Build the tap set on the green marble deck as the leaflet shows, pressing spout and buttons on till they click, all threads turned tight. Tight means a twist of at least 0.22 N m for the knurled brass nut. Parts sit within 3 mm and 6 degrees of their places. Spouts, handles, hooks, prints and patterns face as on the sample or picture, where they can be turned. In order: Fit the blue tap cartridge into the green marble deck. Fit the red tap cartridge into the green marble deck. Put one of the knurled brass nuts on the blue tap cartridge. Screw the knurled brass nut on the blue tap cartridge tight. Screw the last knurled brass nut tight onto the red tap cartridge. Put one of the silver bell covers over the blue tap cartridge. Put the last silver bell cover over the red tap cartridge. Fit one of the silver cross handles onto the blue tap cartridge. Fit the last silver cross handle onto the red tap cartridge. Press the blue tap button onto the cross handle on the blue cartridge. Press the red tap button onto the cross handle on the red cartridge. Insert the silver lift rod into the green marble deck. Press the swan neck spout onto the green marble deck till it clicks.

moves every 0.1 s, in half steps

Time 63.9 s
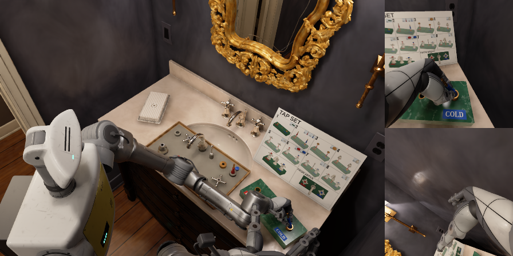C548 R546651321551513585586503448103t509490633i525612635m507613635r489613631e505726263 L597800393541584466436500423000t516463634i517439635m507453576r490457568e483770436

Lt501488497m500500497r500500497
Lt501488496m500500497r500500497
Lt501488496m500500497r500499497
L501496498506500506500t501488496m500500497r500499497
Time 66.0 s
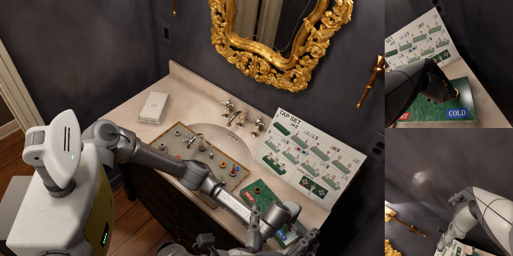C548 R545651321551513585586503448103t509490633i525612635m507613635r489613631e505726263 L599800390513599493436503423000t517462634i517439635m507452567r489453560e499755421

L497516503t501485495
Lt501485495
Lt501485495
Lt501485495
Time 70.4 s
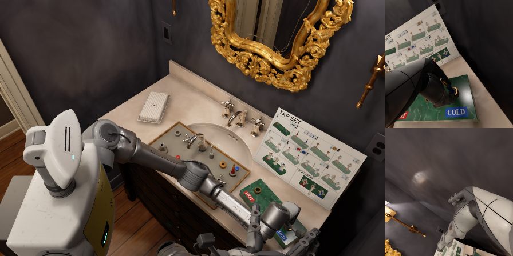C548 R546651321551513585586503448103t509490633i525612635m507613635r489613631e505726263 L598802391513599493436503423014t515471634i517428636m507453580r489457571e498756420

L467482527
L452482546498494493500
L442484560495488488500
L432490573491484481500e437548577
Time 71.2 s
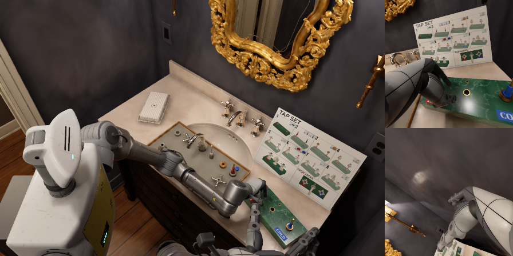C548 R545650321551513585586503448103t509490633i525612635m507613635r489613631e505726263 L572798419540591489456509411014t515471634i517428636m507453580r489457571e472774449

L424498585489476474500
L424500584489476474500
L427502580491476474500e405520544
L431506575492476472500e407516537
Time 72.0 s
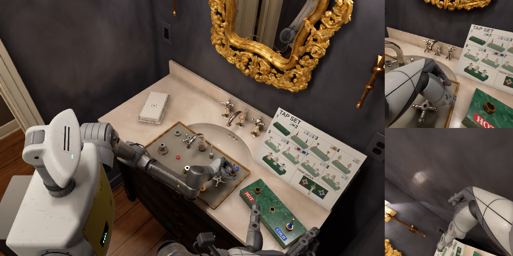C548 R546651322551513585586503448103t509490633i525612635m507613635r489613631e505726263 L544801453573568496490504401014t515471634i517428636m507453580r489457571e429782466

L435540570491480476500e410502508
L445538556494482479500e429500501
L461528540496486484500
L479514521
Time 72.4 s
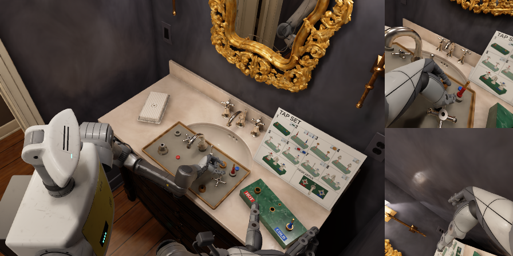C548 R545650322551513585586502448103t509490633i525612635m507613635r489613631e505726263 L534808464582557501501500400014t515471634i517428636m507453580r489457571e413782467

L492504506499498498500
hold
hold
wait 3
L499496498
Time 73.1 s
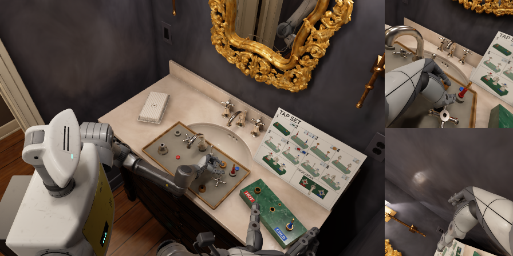C548 R546651322551513585586503448103t509490633i525612635m507613635r489613631e505726263 L534808464582557501502500400014t515471634i517428636m507453580r489457571e412782467

hold
hold
hold
L511504499
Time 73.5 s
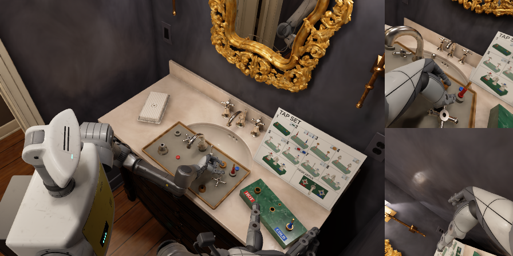C548 R546651322551513585586503448103t509490633i525612635m507613635r489613631e505726263 L534808464582557501502500400014t515471634i517428636m507453580r489457571e412782467

L525508499500498500500
L536510498
L538514499e544504493
L534512500
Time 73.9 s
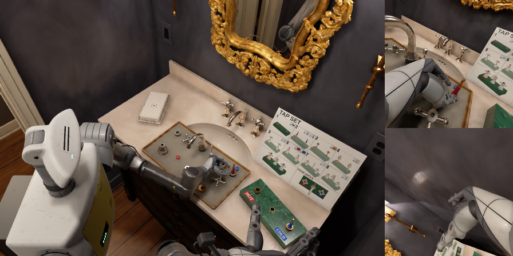C548 R546651321551513585586503448103t509490633i525612635m507613635r489613631e505726263 L542811464582557502503500400014t515471634i517428636m507453580r489457571e419783465

L525508501
L518508501
L515506500
L509504499
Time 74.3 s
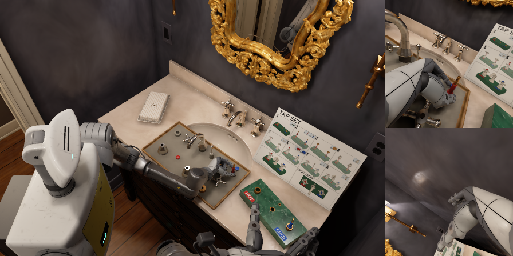C548 R545650322551513585586503448103t509490633i525612635m507613635r489613631e505726263 L547813464582557502502500400014t515471634i517428636m507453580r489457571e423784463

hold
hold
Lt500498500i499502500
Lt501495500i500506500
hold
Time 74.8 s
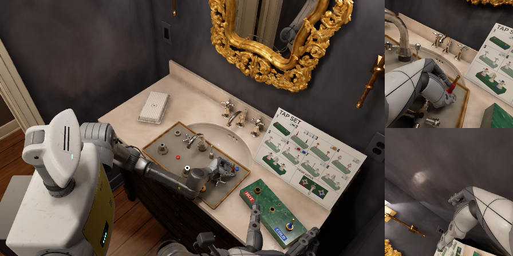C548 R546651322551513585586503448103t509490633i525612635m507613635r489613631e505726263 L547813464582557502502500400013t515470634i516429636m507453580r489457571e424784463

Lt501496500i501507500
Lt501496500i501506500
Lt501496500i501506500
Lt501496500i501506500
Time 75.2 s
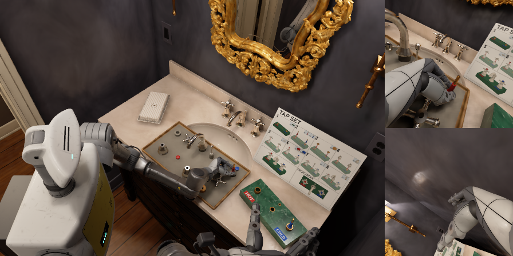C548 R546651322551513585586503448103t509490633i525612635m507613635r489613631e505726263 L547813464582557502502500400003t516464634i517437636m507453580r489457571e424784463

Lt500501500
Lt500495498i500507497m500500499r500500499
Lt501490496i501511495m500500497r500500497
L498498499t501485495i502513494m500500496
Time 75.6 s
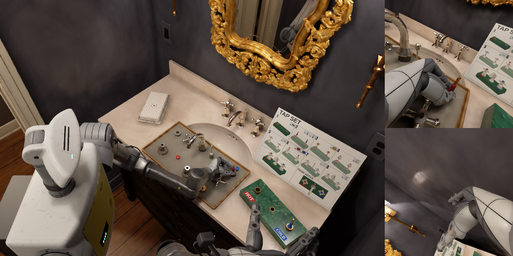C548 R546651322551513585586503448103t509490633i525612635m507613635r489613631e505726263 L547813464582557502503500400001t516464634i517440635m507453579r489457570e424784463

Lt501486496r500500497
Lt501487496i502512496m500500497r500500497
Lt501487496m500500497r500500497
Lt501487496m500500497r500500497
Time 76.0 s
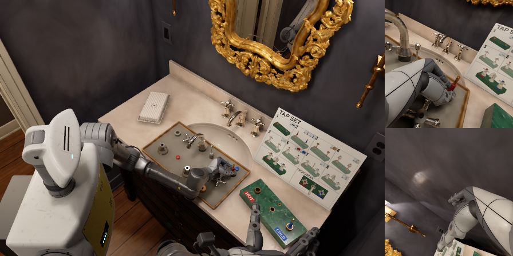C548 R546651322551513585586503448103t509490633i525612635m507613635r489613631e505726263 L547813464582557502502500400000t516463634i517440635m507453575r489457566e424784463

L498494499t501487496m500500497r500499497
L498480499t501487496m500500497r500499497
L499466498t501487496m500500497r500499497
L508458486t501487496m500500497e523498501
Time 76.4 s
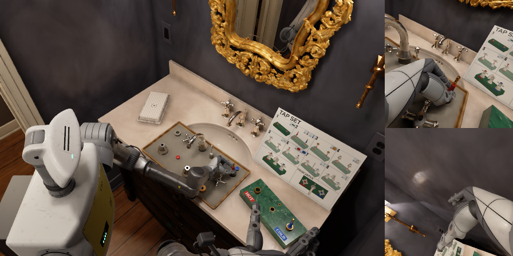C548 R546651322551513585586503448103t509490633i525612635m507613635r489613631e505726263 L547810464582557502503500400000t516463634i517440635m507453572r489456562e424784464

L519454470t501487496m500500497r500499498e538502493
L536458450t501487496m500499497e556506473
L550462434t501487496r500498499e572510457
L556466425t501487496m500499499e578508451
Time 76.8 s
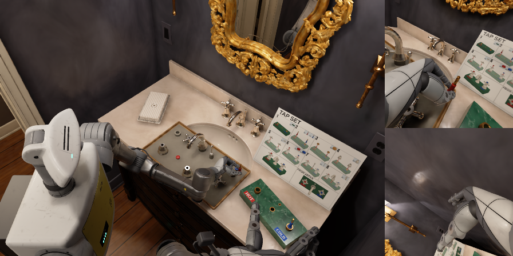C548 R546650322551513585586503448103t509490633i525612635m507613635r489613631e505726263 L554801455582557502503500400001t516463634i517440635m507452568r489454560e434785459

L555468423t501487496e578504449
L554476425t501487496e575500446
L551486430t501487496e569498446
L540496445t501487496
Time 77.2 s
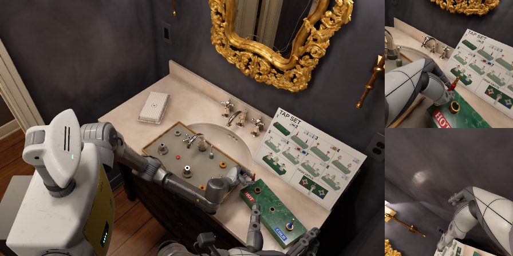C548 R546651321551513585585503448103t509490633i525612635m507613635r489613631e505726263 L567797439582557502503500400001t516463634i517440635m507451568r489453560e449785448

L527502460t501487496
L511504478t501487496
L502500494t501487496
Lt501487496
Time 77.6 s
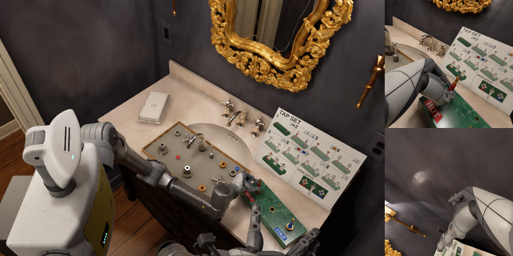C548 R546651321551513585586503448103t509490633i525612635m507613635r489613631e505726263 L571797433582557502503500400001t516463634i517440635m507451568r489453560e453785443

Lt501487496
Lt501487496
Lt501487496
Lt501487496
L498500501t500487496
Lt500487496
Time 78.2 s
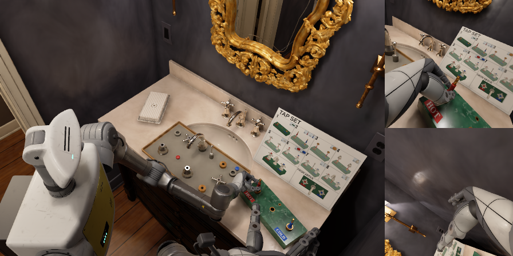C548 R546651321551513585586503448103t509490633i525612635m507613635r489613631e505726263 L571797433582557502502500400001t516463634i517440635m507451568r489453560e453785443

L498498501t500487496
Lt500487496
Lt500487496
L498498501t500487496
L499500504499500502500t500487496
L499504504t500487496
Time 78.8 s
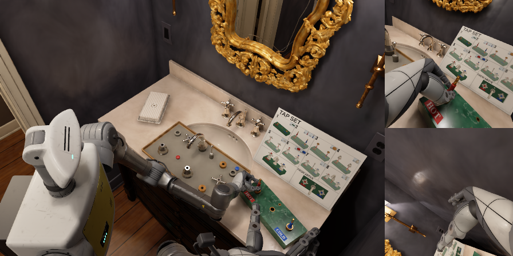C548 R546651321551513585586503448103t509490633i525612635m507613635r489613631e505726263 L571798434582558502502500400001t516463634i517440635m507451568r489453560e453785443

L497506503t500487496
L496508501t500487496
L498508499t500487496
L498506499t500487496
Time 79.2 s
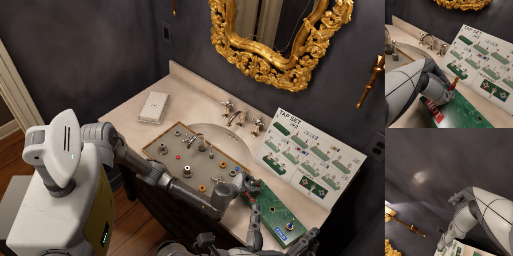C548 R546651321551513585586503448103t509490633i525612635m507613635r489613631e505726263 L571800434582558502503500400001t516463634i517440635m507451568r489453560e453786443

Lt500487496
Lt500487496
Lt500487496
Lt500487496
Lt500487496i502513495
L500502500t500487496
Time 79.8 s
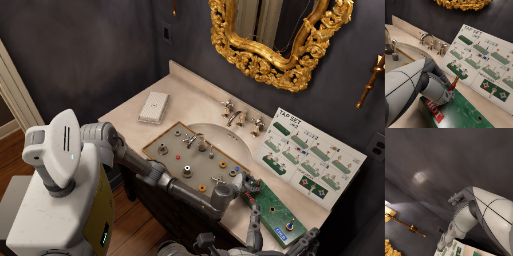C548 R546651321551513585586503448103t509490633i525612635m507613635r489613631e505726263 L571800434582558502503500400001t516463634i517440635m507451568r489453560e453786443

L502506501t500487496
L502508501t500486496
L499510502t500487496
L499510502t500487496
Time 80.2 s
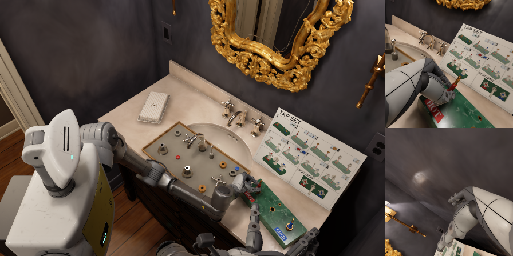C548 R545650321551513585586503448103t509490633i525612635m507613635r489613631e505726263 L571801434582558502502500400001t516463634i517440635m507451568r489453560e453786443

L499510502t500487496
Lt500487496
Lt500487496
Lt500487496
Lt500487496
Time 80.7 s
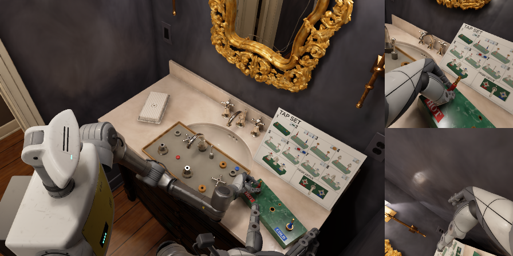C548 R545651321551513585586503448103t509490633i525612635m507613635r489613631e505726263 L571801434582557502502500400001t516463634i517441635m507451568r489453560e453786443

L498508501t500486495
L498512501t500486495
L497516503t500486495
L497516503t500486496
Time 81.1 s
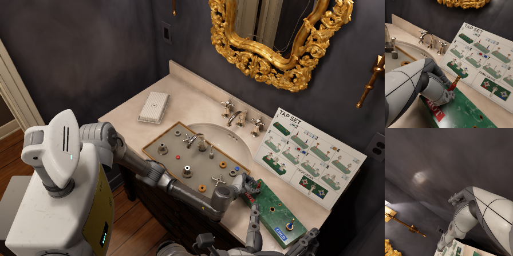C548 R545651321551513585586503448103t509490633i525612635m507613635r489613631e505726263 L571802434582557502502500400001t516463633i517440635m507451568r489453560e453786443

L498516501t500486496e503498503
L498518501t500486496
L499516502t500486496
Lt500486496
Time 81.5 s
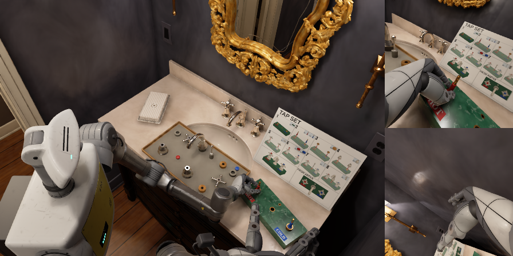C548 R545650321551513585586503448103t509490633i525612635m507613635r489613631e505726263 L571804434582557502503500400000t516463634i517440635m507451568r489453560e453786443

Lt500486496
Lt500486496
Lt500486496
L498506501t500486496
L498500501t500486495
L498496501t500493498i501507498
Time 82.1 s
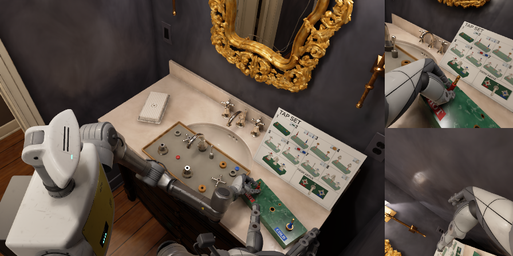C548 R546651321551513585586503448103t509490633i525612635m507613635r489613631e505727263 L571804434582558502502500400000t516462634i517440635m507451568r489453560e453786443

Lt500501500i500501500
Li500499500
Lt500501500
hold
Lt500501500i500499500
Lt499505500i499495500m500500501
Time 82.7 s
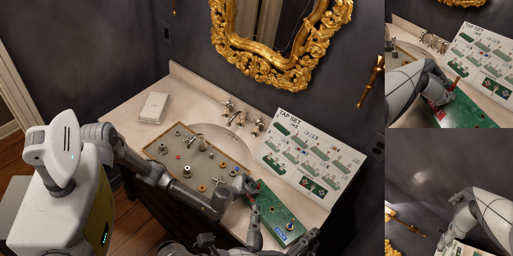C548 R546651321551513585586503448103t509490633i525612635m507613635r489613631e505726263 L571804434582558502502500400004t516465634i517438636m507451568r489453560e453786443

Lt499509500i499489499m500499504r500502505
Lt499507500i499491500m500500505r500503507
Lt499502500m500502508r500502508
Lm500502506r500501506
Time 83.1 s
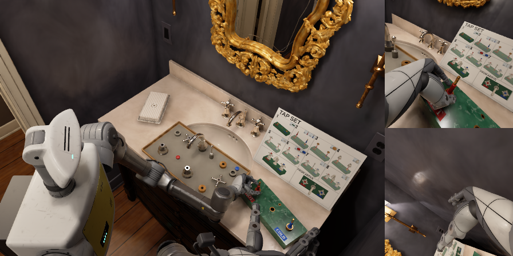C548 R546651321551513585586503448103t509490633i525612635m507613635r489613631e505726263 L571804434582558502503500400016t515472634i516428635m507452573r489456567e453786443

Lt500498500m500500504
L487494500m500500502r500500502
L470486501m500500502r500500501
L458468500r500500501
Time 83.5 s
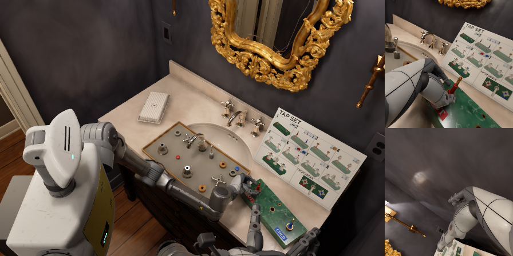C548 R546651321551513585586503448103t509490633i525612635m507613635r489613631e505726263 L568802434581558502503500400014t515471634i516428636m507453578r489456571e450786444

L454448499m499500502e481502513
L463438499e492500514
L475442501e502498507
L487458500m500500501
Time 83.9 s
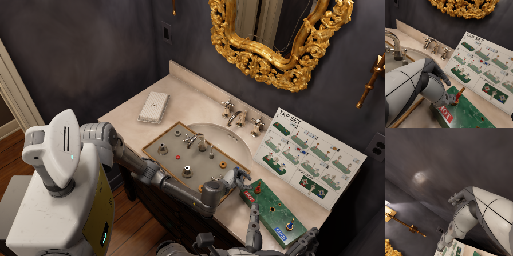C548 R545650321551513585586503448103t509490633i525612635m507613635r489613631e505726263 L560791434581558502502500400014t515470634i516428636m506453580r489456571e447787446

L496480501
hold
hold
hold
Lt500501500i500498500m500500501
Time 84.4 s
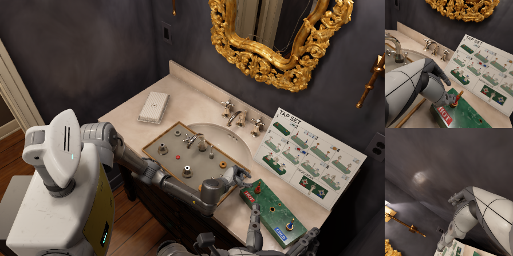C548 R546651321551513585586503448103t509490633i525612635m507613635r489613631e505726263 L560788434582558502503500400014t515470634i516428636m507453580r489456571e447787446

Lt498509502i500488502m499499512
Lt496523502i501475502m498486536
Lt495533500i504468500m498454551
Lt495531497i508473497m499439541
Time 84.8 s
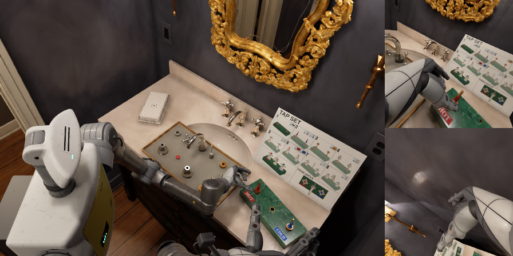C548 R546651321551513585586503448103t509490633i525612635m507613635r489613631e505726263 L560788434582558502503500400068t511497636i519399637m504428627r489456571e447787446

Li507484497m502450520
Li505493498m503472503
hold
hold
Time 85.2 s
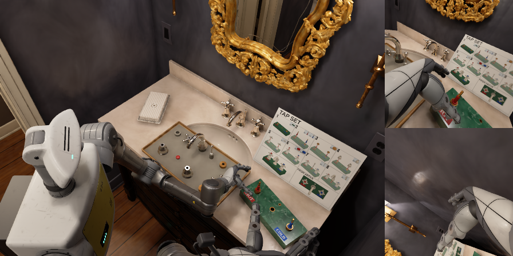C548 R546651321551513585586503448103t509490633i525612635m507613635r489613631e505726263 L560788434582558502503500400104t509510633i525388635m507388636r489456571e447787446

L486502504505510504500t501496501i501505501m500504500
L474504509510520509500t501492501i500509501m500508500
L467506513513526512500t502489501i500511501m500511500
L464508514514530515500t502489500i500511500m500511500
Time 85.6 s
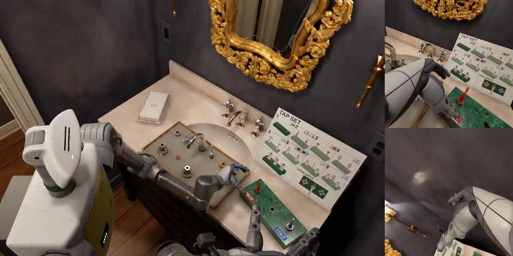C548 R546651321551513585586503448103t509490633i525612635m507613635r489613631e505726263 L555790435577564495487507401087t510501634i525398636m507397636r489456571e442786453

L462508514516530515500t502491500i500510500m500511500e467478567
L462508514516530517500t501491500i500510500m500511500
L464510514516532517500t502491500i500510500m500511500
L464508514516532515500t502490500i500510500m500511500
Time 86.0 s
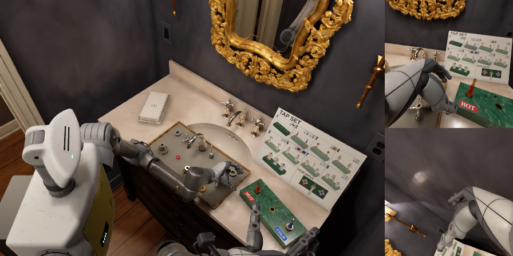C548 R546651321551513585586503448103t509490633i525612635m507613635r489613631e505726263 L548792438567573487466515407066t512491634i525410636m507409636r489456571e434781467

L463508512516530515500t502491500i500509500m500505500
L463508512514530517500t501492500i500504500m500505500e478458564
L465508512514530517500t500497500i500503500m500504500e482452566
L465508512516530517500t500497500
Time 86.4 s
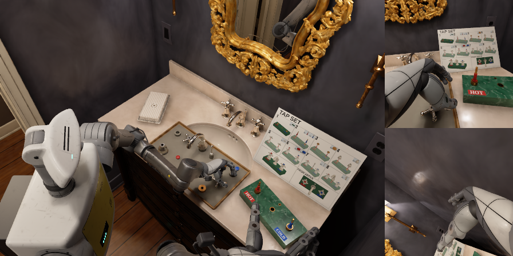C548 R545650322551513585586503448103t509490633i525612635m507613635r489613631e505726263 L540795440555582482444519419048t513481634i525417636m507417636r489456571e428772481

L463510512516532517500t500498499i500504499m500502499
L464508510514532515500t500499500i500501500m500501500
L464508510514530515500t500499500
L464508510516530517500i500499500e497438551
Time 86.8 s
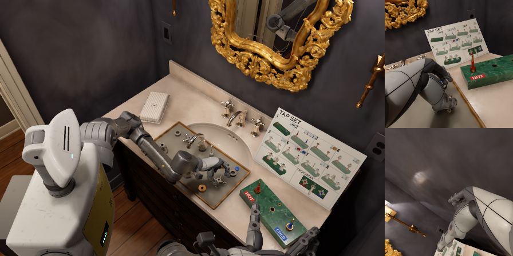C548 R546651322551513585586503448103t509490633i525612635m507613635r489613631e505726263 L532798442540590481425520437045t514480634i525419636m507419635r489456571e424761492

L465508510516532517500e501434551
L465508510514532517500e501436544
L464510510514530517500e501440538
L464508510516530515500e504440535
